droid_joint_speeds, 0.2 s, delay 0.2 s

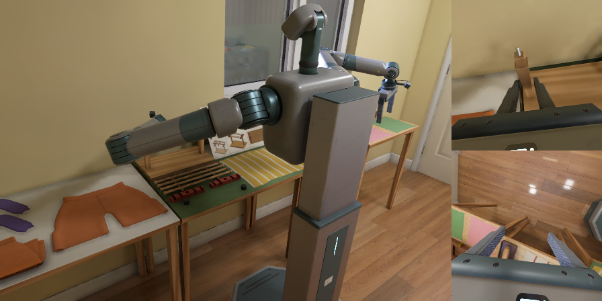R joints 98 34 91 112 -80 -78 -157, 167 -786 1044, 6 -25 -97, -15 95 -26, 112. L joints 57 57 -73 108 30 -58 -117, 720 349 927, 71 0 -70, 0 -100 0, 37. Torso joints 773. Base. Camera -695 867 1622, 73 -52 -44, -57 -82 2

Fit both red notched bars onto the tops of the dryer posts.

[-0.60, -0.66, 0.14, 0.49, 1.05, -0.27, -0.20, 0.20, 0.11, 0.12, 0.16, 0.32, 0.47, -0.43, 0.40, 0.71, -0.014, 0.000, 0.000, 0.00]
